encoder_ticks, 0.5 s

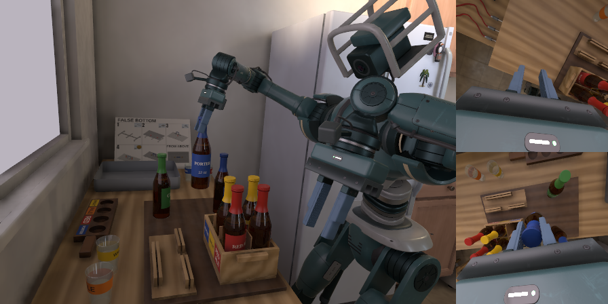R joints 122 46 -103 102 -81 83 51, 502 -197 1150, 33 4 -94, 7 -100 -1, 30. L joints 99 78 -80 126 -95 93 59, 405 329 1084, 34 6 -94, 20 -98 1, 30. Torso joints 415. Base. Camera 670 688 1291, -28 -93 -23, -96 27 6
3441,2569,873,3210,1130,2989,2630,30,3169,2935,1137,3486,971,3105,2722,30,415,0,0,2048

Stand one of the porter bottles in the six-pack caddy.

3438,2427,927,3240,1177,2954,2640,0,3169,2936,1137,3487,972,3105,2722,30,414,0,0,2048
